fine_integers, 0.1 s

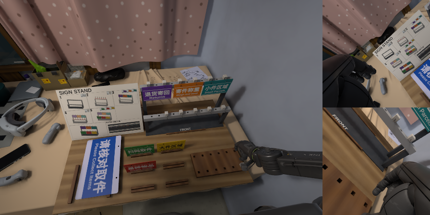R 350 -408 155, 1 -11 -99, 100 0 1, 19, tips 13 17 105, 13 62 106, 5 37 62, -8 34 55, -18 33 50. L 265 384 582, 0 0 -100, -100 0 0, 81, tips 13 10 103, 18 -89 104, 3 -90 105, -11 -90 102, -24 -88 86. Base. Head -8 50. Camera 127 -11 822, 64 -9 -77, -14 -99 0
34967,-40784,15521,21639,21650,-1089,1911,1298,1746,10455,1290,6182,10584,501,3653,6199,-817,3394,5542,-1805,3308,4966,26487,38424,58220,22204,-22205,-4,8060,1264,1035,10330,1774,-8901,10426,334,-8951,10526,-1054,-9012,10209,-2366,-8786,8575,0,0,0,-1408,8728

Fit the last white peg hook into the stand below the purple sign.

32638,-44524,13286,21662,21638,-1151,1878,1300,1752,10455,1284,6096,10586,483,3703,6138,-820,3407,5544,-1744,3314,4883,26501,38428,58217,22211,-22208,-8,8060,1264,1035,10330,1774,-8901,10426,334,-8951,10525,-1055,-9012,10209,-2366,-8786,8575,3,-1,0,-1404,8728
